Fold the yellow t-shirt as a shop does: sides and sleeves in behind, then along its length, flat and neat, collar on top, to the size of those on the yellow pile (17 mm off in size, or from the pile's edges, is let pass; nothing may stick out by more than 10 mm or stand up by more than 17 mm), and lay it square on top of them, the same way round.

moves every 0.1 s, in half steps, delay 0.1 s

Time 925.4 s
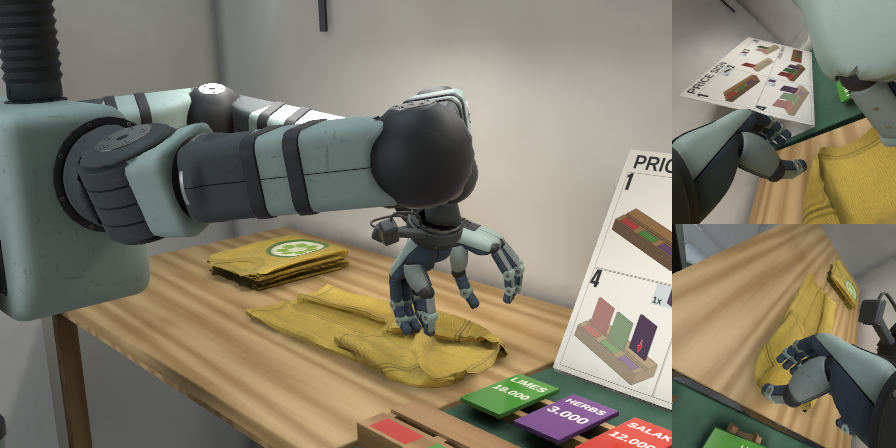C514 R516594509510597478459524588034t513516604i518563605m503563605r490563602e509529437 L541594532521597490412524541034t513484605i518437605m503437605r489437602e449533580

L462486530503498503500
L458488533504498505500
L457488534502498506500e476488542
L453490535502498506500
L451492538502498506500
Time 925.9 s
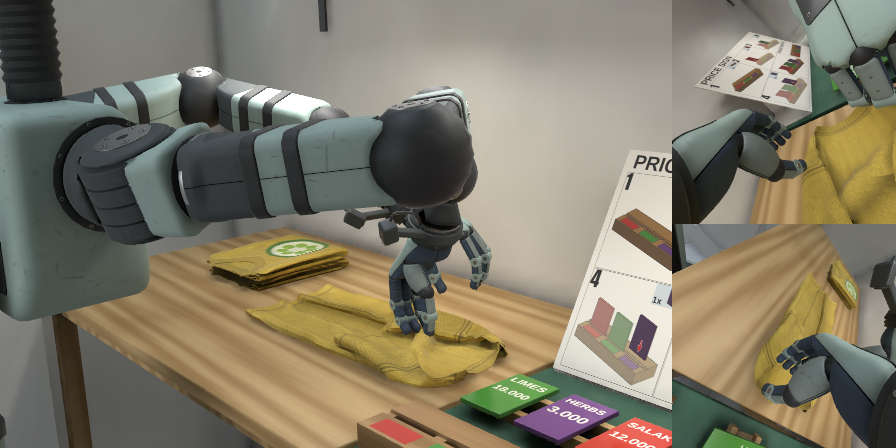C514 R516594509510597478459524588034t513516604i518563605m503563605r490563602e509529437 L531590541518598492410519539034t513484605i518437605m503437605r489437602e444528591

L450492540502498506500
L448494541502500506500
L447496543502500506500
L446498546502500506500
L444500546502500506500e461498541
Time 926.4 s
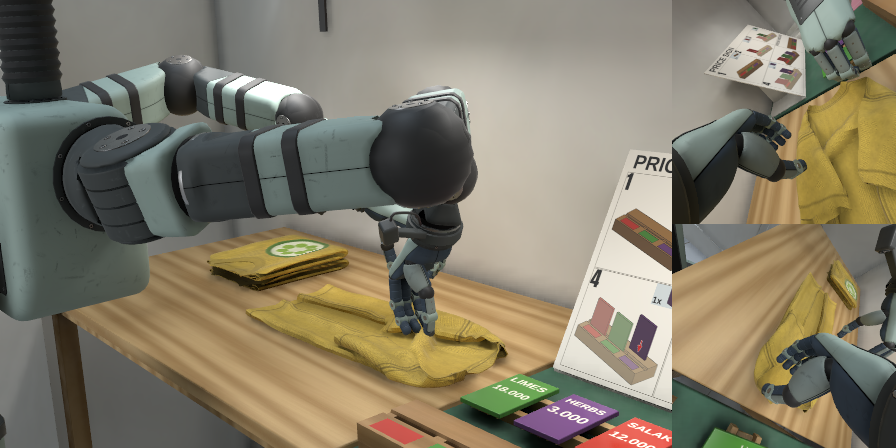C514 R516594509510597478459524588034t513516604i518563605m503563605r490563602e509529437 L517589552513599495409514539034t513484605i518437605m503437605r489437602e435524603

L442506547503500508500e458500539
L438512553504500507500e456500538
L436518555504500507500e450502540
L436524555502500506500
L440528552502500506500
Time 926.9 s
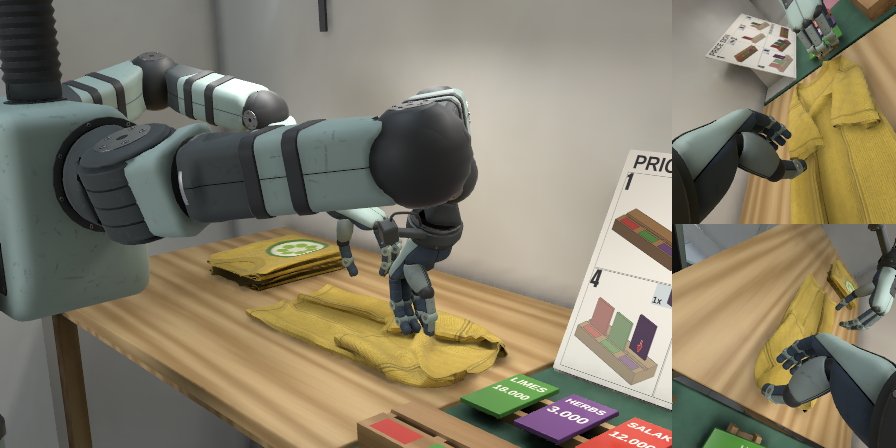C514 R516594509510597478459524588034t513516604i518563605m503563605r490563602e509529437 L501592565507600498408507539034t513484605i518437605m503437605r489437602e422523615

L448528547502500506500
L458528538502500506500
L467530528
L479526518501500502500
L489524510
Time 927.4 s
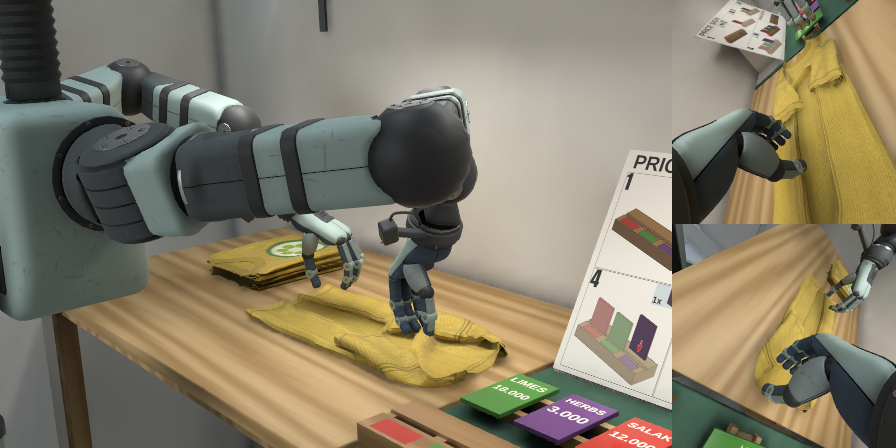C514 R516594509510597478459524588034t513516604i518563605m503563605r490563602e509529437 L489600577503600499408503539034t513484605i518437605m503437605r489437602e410525622

L493522504
L495522504
L497520503e503520501
L497520503e503520501
L496518501e501518502
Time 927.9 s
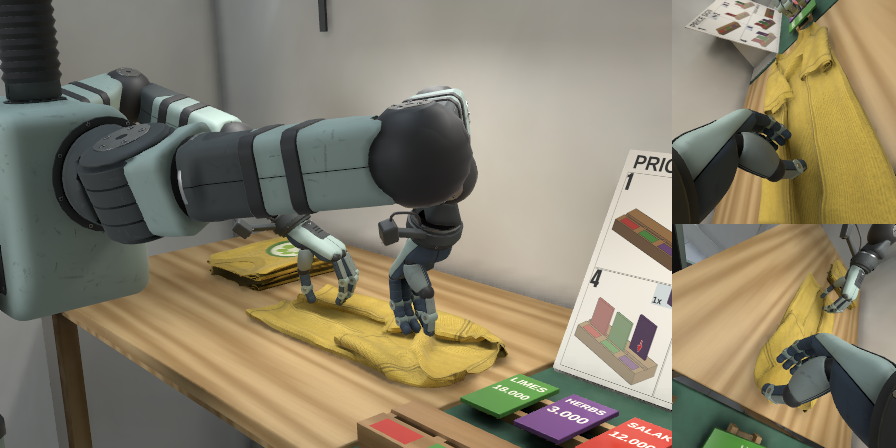C514 R516594509510597478459524588034t513516604i518563605m503563605r490563602e509529437 L487606579502600499408502539034t513484605i518437605m503437605r489437602e410529623

L496516501e506510498
L498516501e506510498
L498514501e506510498
L497510499e506510498
L497506499e504506499
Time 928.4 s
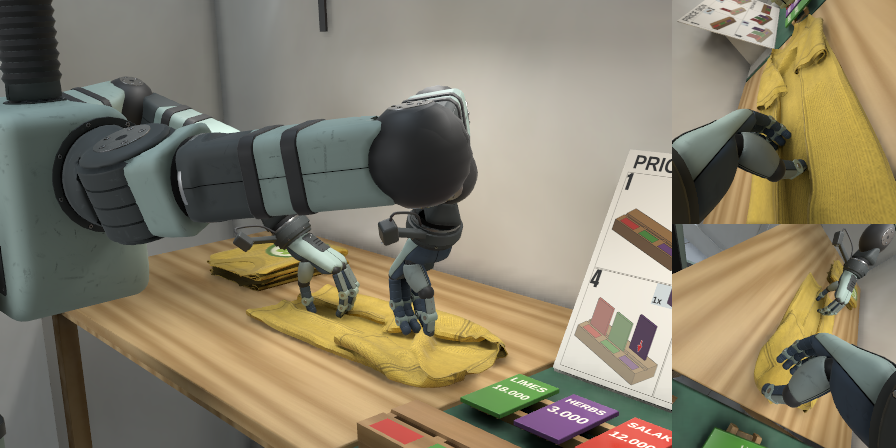C514 R516594509510597478459524588034t513516604i518563605m503563605r490563602e509529437 L487611579502600499408502539034t513484605i518437605m503438605r489437602e410532623

Le504506499
hold
hold
L495506504t500500499
L492506507
L491504510
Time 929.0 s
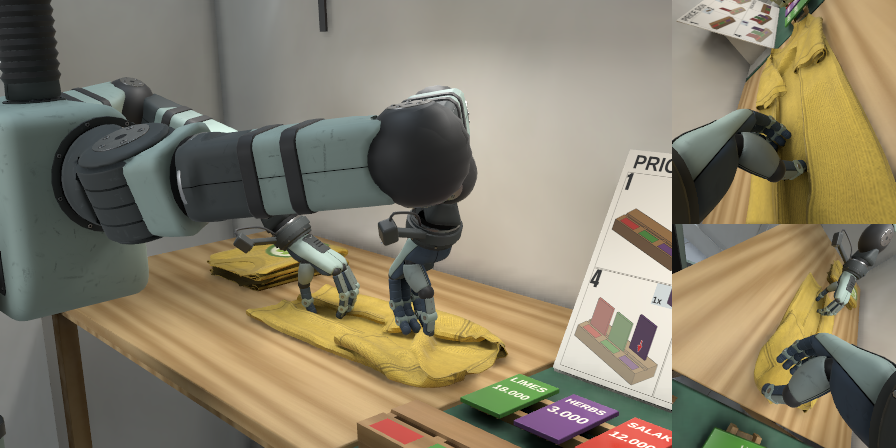C514 R516594509510597478459524588034t513516604i518563605m503563605r490563602e509529437 L487611579502600499408502539034t513484605i518437605m503438605r489437602e410533623

L489504512t499501500
L487504513
L486504513t499502501
L486504513
L486504513t499503501
